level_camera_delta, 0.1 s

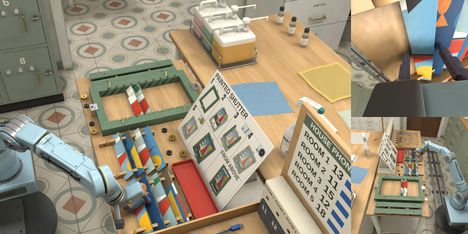R -126 1110 774, 40 91 14, 86 -42 30, 57. Base. Camera 1968, 1 67 74, 100 -2 0

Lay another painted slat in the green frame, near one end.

R503502501 B500500500
